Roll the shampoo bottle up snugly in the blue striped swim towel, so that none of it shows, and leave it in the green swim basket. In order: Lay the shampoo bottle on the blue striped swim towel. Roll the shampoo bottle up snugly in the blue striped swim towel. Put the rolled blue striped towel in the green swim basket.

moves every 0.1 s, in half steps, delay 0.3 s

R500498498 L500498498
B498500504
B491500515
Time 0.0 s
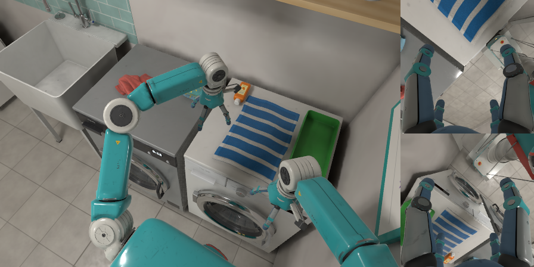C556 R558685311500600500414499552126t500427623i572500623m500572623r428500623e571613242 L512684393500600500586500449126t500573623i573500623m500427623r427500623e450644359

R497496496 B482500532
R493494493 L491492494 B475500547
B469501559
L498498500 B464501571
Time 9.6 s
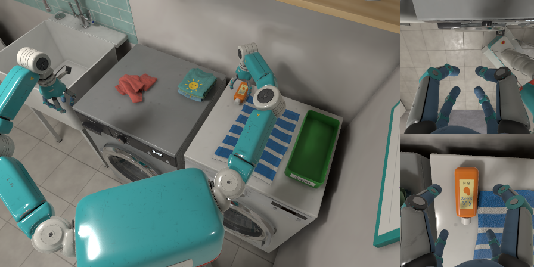C556 R557732477507599514534511407108t500439623i560500623m500560623r440500623e564675398 L372693409500600500596500529040t500527623i526500623m500474623r474500623e350666346

R505536505e493516507
R502534502e495512505
R500532500
R500530498
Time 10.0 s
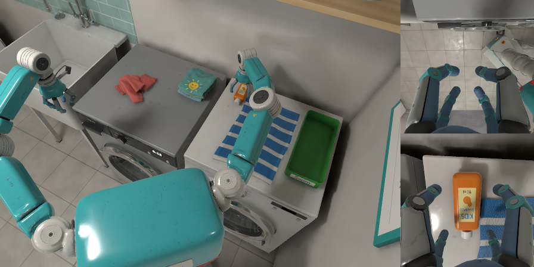C556 R558742480507599514534510407108t500439623i560500623m500560623r440500623e562680401 L373693409500600500596500530040t500527623i526500623m500474623r474500623e350666346

R500516498
hold
hold
hold
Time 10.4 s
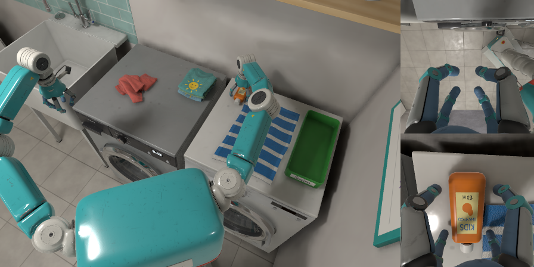C556 R558748480507599514534510407108t500439623i560500623m500560623r440500623e562683401 L373693409500600500596500530040t500527623i526500623m500474623r474500623e350666346

Rt500505500i496500500m500496500r504500500
Rt500513500i489500500m500489500r511500500
Ri489500500m500489500r511500500
Ri489500500m500489500r511500500
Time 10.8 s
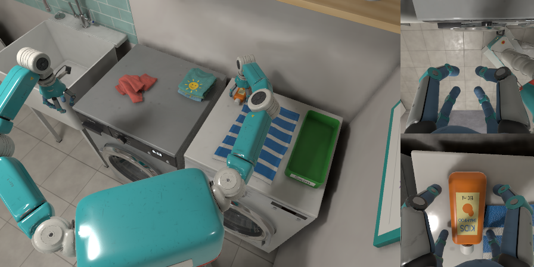C556 R558748480507599514534511407106t500441623i560500623m500560623r440500623e562683401 L373693409500600500596500530040t500527623i526500623m500474623r474500623e350666346

R502498498t500503500i488500500m500488500r512500500
Rt500503500i488500500m500488500r512500500
Rt500494500i499500500m500499500r501500500
Rt500502500i491500499m500491499r511500499
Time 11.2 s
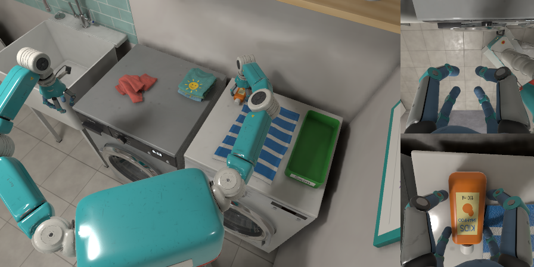C556 R558748480507599514534511407082t500452623i547500623m500547623r453500623e562683401 L373693409500600500596500530040t500527623i526500623m500474623r474500623e350666346

Rt500511499i482500496m500481496r521500496
Rt500516498i474500494m500473494r528500494
hold
Ri477500495r527500494
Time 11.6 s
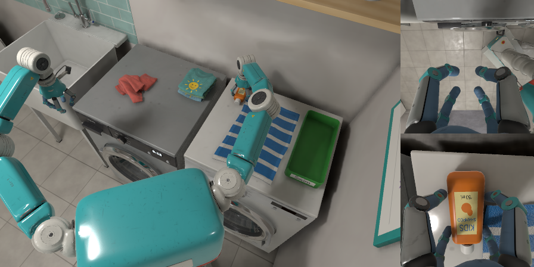C556 R558748480507599514534511407080t500451623i543500623m500544623r454500623e562683401 L373693409500600500596500530040t500527623i526500623m500474623r474500623e350666346

hold
hold
hold
hold
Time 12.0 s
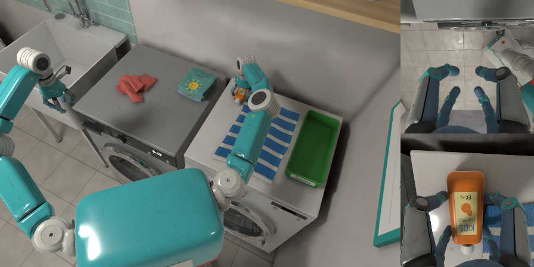C556 R558748480507599514534511407077t500453623i542500623m500543623r455500623e562683401 L373693409500600500596500530040t500527623i526500623m500474623r474500623e350666346

hold
R500498498
hold
hold
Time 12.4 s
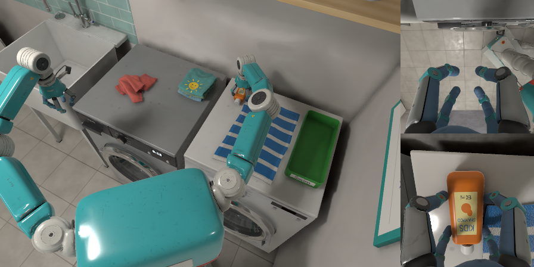C556 R558748480507599514534511407077t500453623i542500623m500543623r455500623e562683401 L373693409500600500596500530040t500527623i526500623m500474623r474500623e350666346

hold
hold
R502494498
R499474494
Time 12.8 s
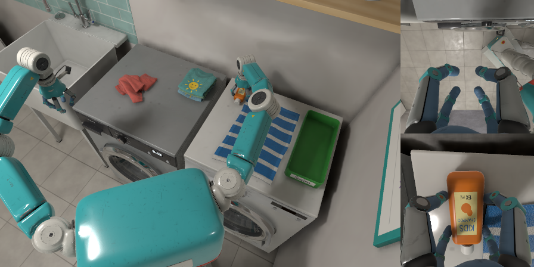C556 R558748480507599514534511407077t500453623i542500623m500543623r455500623e562683401 L373693409500600500596500530040t500527623i526500623m500474623r474500623e350666346

R496452489
R496444476502496500500
R500450465500488500500
R506468454500478500500
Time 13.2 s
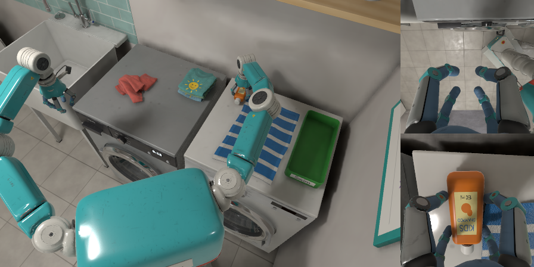C556 R558744479507599514534510407077t500453623i542500623m500543623r455500623e563680400 L373693409500600500596500530040t500527623i526500623m500474623r474500623e350666346

R509484448500470500500i478501495m499476494r527501494
R512494443500464502500i478501495m499476494r527501494
R512496443500464502500i478501495m499476494r527501494
R510496443500464500500i478501495m498476494r527501494
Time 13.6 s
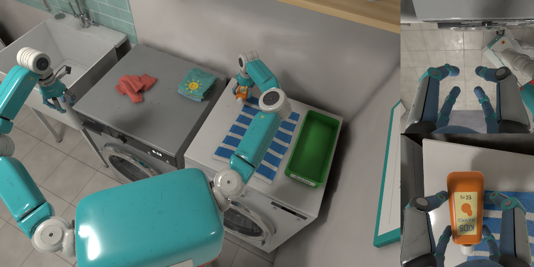C556 R558737470505599515548511413077t500453623i542500623m500543623r455500623e572674392 L372693409500600500596500530040t500527623i526500623m500474623r474500623e350666346

R508496444500464500500i478501495m498476494r527501494
R510496443500464500500i478501495m498476494r527501494
R512496443498464500500i478501495m498476495r527501494
R510498445498464500500i478501495m498476495r527501494
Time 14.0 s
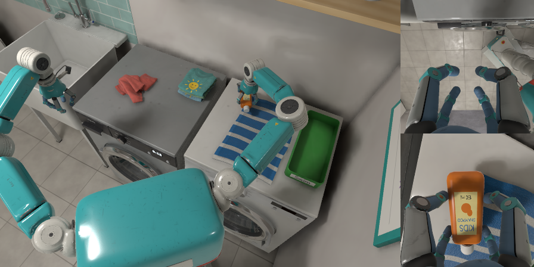C556 R560738458500599516570511429077t500453623i542500623m500543623r455500623e583673381 L372693409500600500596500530040t500527623i526500623m500474623r474500623e350666346

R510498445500464500500i478501495m498476494r527501494
R510496443500464500500i478501495m498476494r527501494
R510496443498466500500i478501495m498476494r527501494
R510496443498466500500i478501495m498476494r527501494
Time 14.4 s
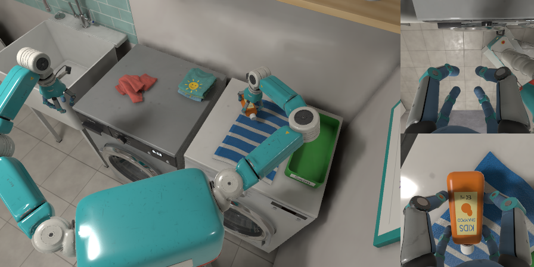C556 R563738446496599515586511451077t500453623i542500623m500543623r455500623e591675371 L372693409500600500596500530040t500527623i526500623m500474623r474500623e350666346

R512496445500464500500i478501495m498476494r527501494
R512496445500464500500i478501495m498476494r527501494
R510498443500464500500i478501495m498476495r527501494
R510498443500464500500i478501495m498476495r527501494
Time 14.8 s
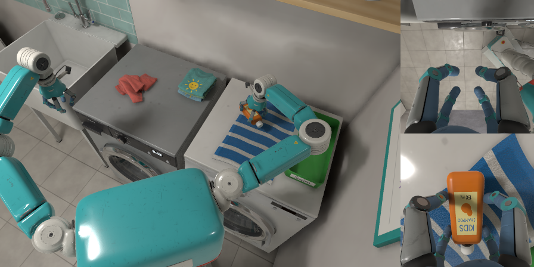C556 R565738434493599514596511476077t500453623i542500623m500543623r455500623e598678361 L373693409500600500596500530040t500527623i526500623m500474623r474500623e350666346

R510498445498464500500i478502495m498476494r527502494
R510498445498464500500i478502495m498476494r527502494e518526454
R510496443500464500500i478502495m497476494r527502494
R509496448500468502500i478502495m497476494r527502494
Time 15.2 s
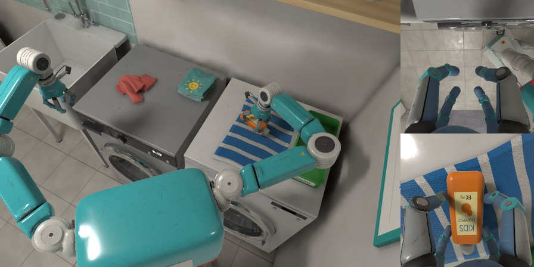C556 R567738422489599511599510502077t500453623i542500623m500543623r455500623e602681350 L373693409500600500596500530040t500527623i526500623m500474623r474500623e350666346

R508498456498474500500i478502495m497476494r527502494
R505498475498484500500i478502495m497476494r527502494
R502496491500494500500i478502495m497476494r527502494
Ri478502495m497476494r527502494
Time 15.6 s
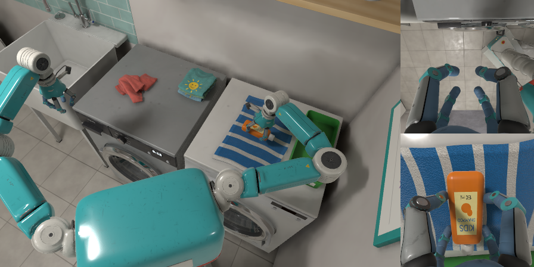C556 R568738411487599508596511526077t500453623i542500623m500543623r455500623e605687341 L373693409500600500596500530040t500527623i526500623m500474623r474500623e350666346

Ri478502495m497476494r527502494
Ri478502495m497476494r527502494
Ri478502495m497476494r527502494
R500498498i478502495m497476494r527502494
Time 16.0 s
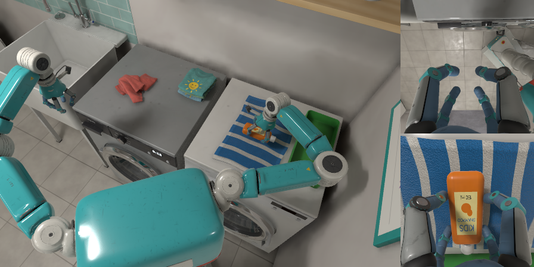C556 R569738410486599508595511529077t500453623i542500623m500543623r455500623e605687340 L373693409500600500596500530040t500527623i526500623m500474623r474500623e350666346

R502498498i478502495m497476494r527502494
Ri478502495m497476494r527502494
Ri478502495m497476494r527502494
Ri478502495m497476494r527502494
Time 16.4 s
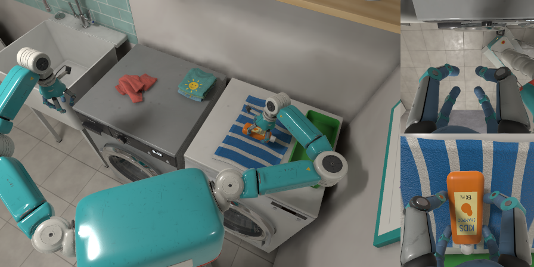C556 R569738410486599508595511529077t500453623i542500623m500543623r455500623e605687340 L373693409500600500596500530040t500527623i526500623m500474623r474500623e350666346

Ri478502495m496476494r527502494
R500504500i478502495m496476494r527502494
R500514498i478502495m496476494r527502494
R500522498i478502495m496476494r527502494
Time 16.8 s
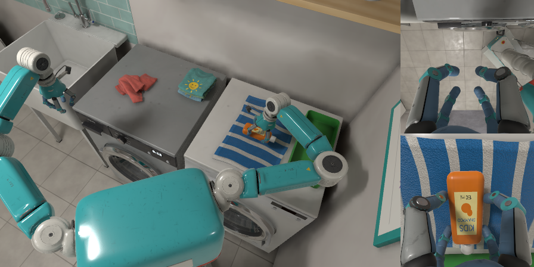C556 R569738410486599508595511529077t500453623i542500623m500543623r455500623e605687340 L373693409500600500596500530040t500527623i526500623m500474623r474500623e350666346

R500524498i478502495m496476494r527502494
R500524498i478502495m496476494r527502494
R502524498i478502495m496476494r527502494
R502516500i478502495m496476494r527502494
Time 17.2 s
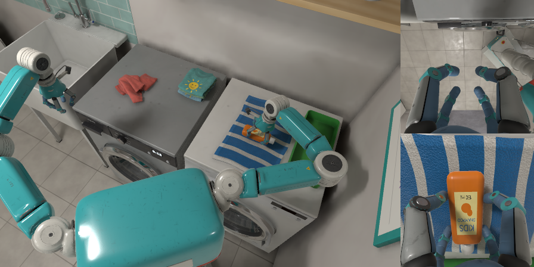C556 R569743410486599508595511529077t500453623i542500623m500543623r455500623e605687340 L373693409500600500596500530040t500527623i526500623m500474623r474500623e350666346

R500506500i478502495m496475494r527502494
Ri478502495m496475494r527502494
Ri478502496m496475495r527502494
Ri478502496m496475495r527502494
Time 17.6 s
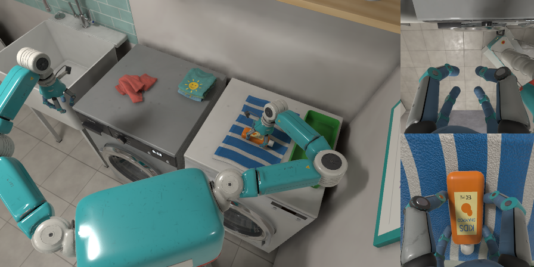C556 R569747410486599508595511529077t500453623i542500623m500543623r455500623e605687340 L373693409500600500596500530040t500527623i526500623m500474623r474500623e350666346

R500498498t500506499i489501498m498487498r514501498
Rt500501500i500500499m500499500r500500501
Rt500499500i501500500m500501500r499500500
Rt500498500i502500500m500502500r498500500
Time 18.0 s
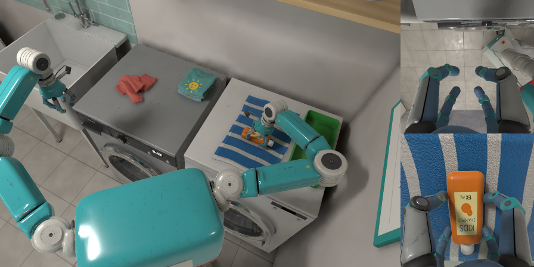C556 R569747410486599508595511529077t500453623i542500623m500543623r455500623e605686340 L373693409500600500596500530040t500527623i526500623m500474623r474500623e350666346

Rt500497500i503500500m500503500r497500500
Rt500492500i511500500m500509500r493500500
Rt500489500i515500500m500513500r490500500
Rt500494500i511500500m500510500r493500500
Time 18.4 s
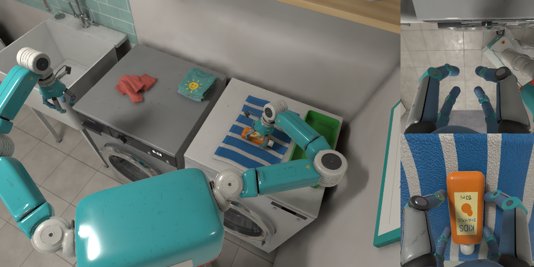C556 R569747410487599508595511529084t500450623i545500623m500547623r451500623e605687340 L373693409500600500596500530040t500527623i526500623m500474623r474500623e350666346

Rt500499500i504500500m500504500
Rt500502500
Rt500502500i499500500m500499500
hold
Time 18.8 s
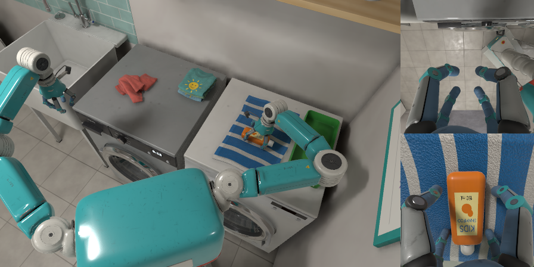C556 R569748410486599508595511529103t500441623i558500623m500558623r443500623e605687340 L373693409500600500596500530040t500527623i526500623m500474623r474500623e350666346

hold
hold
R502486498
R502466500
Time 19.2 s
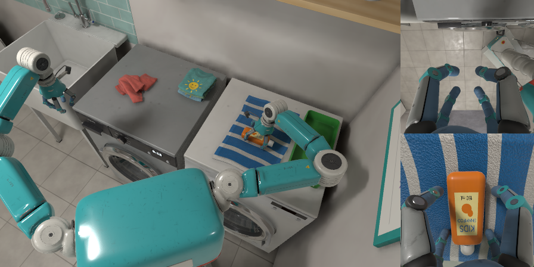C556 R569748410486599508595511529101t500443623i557500623m500557623r443500623e605687340 L373693409500600500596500530040t500527623i526500623m500474623r474500623e350666346

R500450500
R498444498e500508502
R492442501
R482442503
